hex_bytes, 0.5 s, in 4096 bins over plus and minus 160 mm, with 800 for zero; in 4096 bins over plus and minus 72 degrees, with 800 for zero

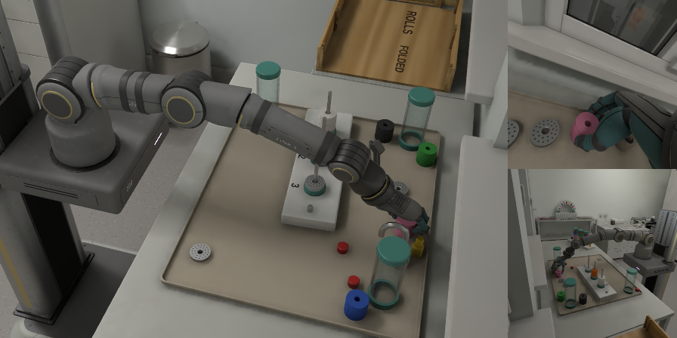R 303 929 796, 22 93 30, 81 0 -59, 35, tips 13 14 105, 20 61 106, 5 62 106. Base. Camera 969, 0 70 71, 100 0 0

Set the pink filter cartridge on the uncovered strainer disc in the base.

8617676C1800800800C6880E8CD7CE7F17977E580078C7DF800800800
